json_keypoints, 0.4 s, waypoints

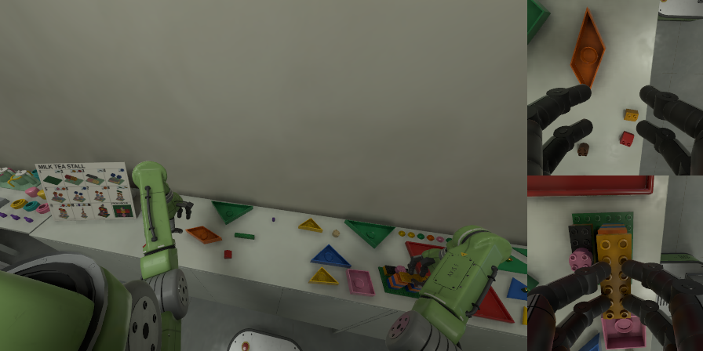R 411 -482 128, 0 0 -100, -100 -1 0, 9, tips 18 -11 147, 18 14 148, -18 14 148, -18 -12 147. L 410 395 217, 1 0 -100, -100 0 -1, 42, tips 19 29 146, 18 -29 146, -18 -29 146, -18 29 147. Base. Camera 113 15 816, 71 13 -70, 18 -98 0
{"right": {"points": [410.4, -481.9, 247.7, 424.8, -481.4, 127.7, 396.2, -481.8, 127.6], "thumb": [18.0, -10.6, 146.6], "index": [18.4, 13.9, 147.8], "middle": [-18.4, 14.0, 147.8], "ring": [-18.4, -12.5, 147.2]}, "left": {"points": [409.4, 394.8, 336.9, 378.8, 394.7, 216.8, 441.2, 394.9, 217.1], "thumb": [18.9, 29.0, 146.1], "index": [18.4, -29.4, 146.4], "middle": [-18.4, -29.2, 146.4], "ring": [-18.4, 29.1, 146.6]}, "base": [0.0, 0.0, 0.000]}

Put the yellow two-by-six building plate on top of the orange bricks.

{"right": {"points": [413.0, -482.2, 234.5, 423.0, -481.8, 114.5, 403.0, -482.0, 114.5], "thumb": [18.9, 9.4, 136.5], "index": [18.4, -17.1, 130.7], "middle": [-18.4, -18.0, 129.8], "ring": [-18.4, 17.6, 130.2]}, "left": {"points": [409.5, 394.7, 336.9, 379.1, 394.6, 216.7, 441.2, 394.9, 217.1], "thumb": [18.9, 28.9, 146.1], "index": [18.4, -29.2, 146.4], "middle": [-18.4, -29.5, 146.5], "ring": [-18.4, 28.9, 146.2]}, "base": [0.0, 0.1, 0.000]}
